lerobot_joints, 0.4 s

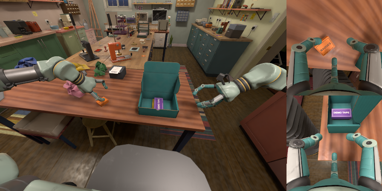R joints 102 63 -102 98 -63 77 -149, 476 -220 122, -2 74 -67, 87 -31 -38, 71, tips 0 -43 146, 38 22 146, -38 22 147. L joints 119 69 -121 113 -105 65 -5, 510 336 75, 40 -24 -89, 77 -44 47, 75, tips 0 45 147, 39 -23 147, -40 -23 147. Torso joints 290. Base. Camera 107 13 470, 72 10 -68, 14 -99 0
{"right_j1.pos": 102.2, "right_j2.pos": 62.6, "right_j3.pos": -102.0, "right_j4.pos": 97.6, "right_j5.pos": -62.7, "right_j6.pos": 76.6, "right_j7.pos": -149.4, "right_grip.pos": 50, "right_thumb_x.pos": 0.0, "right_thumb_y.pos": -43.4, "right_thumb_z.pos": 146.2, "right_index_x.pos": 37.9, "right_index_y.pos": 21.8, "right_index_z.pos": 146.3, "right_middle_x.pos": -37.8, "right_middle_y.pos": 22.4, "right_middle_z.pos": 146.7, "left_j1.pos": 119.1, "left_j2.pos": 69.2, "left_j3.pos": -120.8, "left_j4.pos": 112.9, "left_j5.pos": -105.3, "left_j6.pos": 65.3, "left_j7.pos": -5.2, "left_grip.pos": 53, "left_thumb_x.pos": 0.0, "left_thumb_y.pos": 44.9, "left_thumb_z.pos": 146.8, "left_index_x.pos": 39.1, "left_index_y.pos": -23.0, "left_index_z.pos": 146.9, "left_middle_x.pos": -39.8, "left_middle_y.pos": -22.5, "left_middle_z.pos": 146.6, "t1.pos": 289.7, "forward.pos": 0.0, "left.pos": 0.0, "turn_left.pos": 0.0}

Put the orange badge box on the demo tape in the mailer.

{"right_j1.pos": 102.2, "right_j2.pos": 62.6, "right_j3.pos": -102.0, "right_j4.pos": 97.7, "right_j5.pos": -62.7, "right_j6.pos": 76.6, "right_j7.pos": -149.4, "right_grip.pos": 50, "right_thumb_x.pos": 0.0, "right_thumb_y.pos": -43.6, "right_thumb_z.pos": 146.2, "right_index_x.pos": 38.1, "right_index_y.pos": 22.1, "right_index_z.pos": 146.4, "right_middle_x.pos": -38.1, "right_middle_y.pos": 22.5, "right_middle_z.pos": 146.8, "left_j1.pos": 118.0, "left_j2.pos": 69.5, "left_j3.pos": -121.0, "left_j4.pos": 113.2, "left_j5.pos": -106.1, "left_j6.pos": 63.8, "left_j7.pos": -4.6, "left_grip.pos": 52, "left_thumb_x.pos": 0.0, "left_thumb_y.pos": 44.2, "left_thumb_z.pos": 146.7, "left_index_x.pos": 39.4, "left_index_y.pos": -23.3, "left_index_z.pos": 146.2, "left_middle_x.pos": -40.1, "left_middle_y.pos": -22.7, "left_middle_z.pos": 146.7, "t1.pos": 289.7, "forward.pos": 0.0, "left.pos": 0.0, "turn_left.pos": 0.0}
